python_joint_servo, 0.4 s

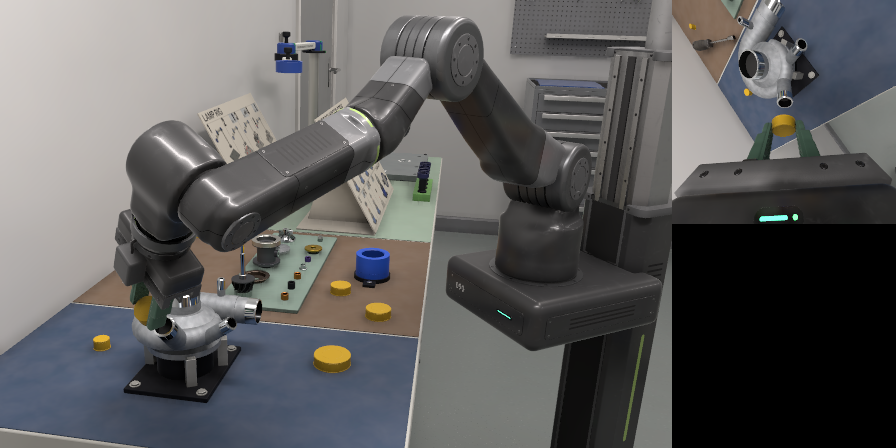R joints -23 68 35 -30 86 9, 771 119 161, 8 -50 -86, -29 81 -50, 32. Torso joints 482. Camera 890 879 507, -41 -86 -30, -90 43 2
arm.servo_j([-0.399, 1.181, 0.612, -0.519, 1.497, 0.161])
arm.gripper.move(0.032)
torso.move(0.482)

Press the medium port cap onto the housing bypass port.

arm.servo_j([-0.392, 1.164, 0.690, -0.523, 1.441, 0.186])
arm.gripper.move(0.000)
